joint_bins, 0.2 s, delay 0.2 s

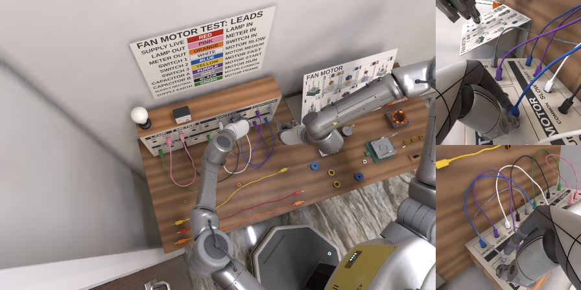R joints 130 69 -137 127 -123 46 -170, 546 -320 222, 45 -67 -59, 46 74 -49, 9, tips 16 33 134, 16 68 136, 7 47 80, -11 44 71. L joints 91 19 -104 61 -6 21 41, 730 -215 173, 62 -40 -68, 54 84 0, 0, tips 16 -38 134, 17 -60 136, 7 -49 68, -11 -47 60. Torso joints 754. Base. Camera 480 174 1187, 22 -25 -94, -77 -64 -1

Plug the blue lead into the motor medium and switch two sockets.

126 127 129 128 126 129 130 22 128 128 128 128 128 128 128 128 128 128 128 128 119 126 147 120 93 136 147 0 128 128 128 127 128 128 128 128 128 128 128 128 130 128 128 128
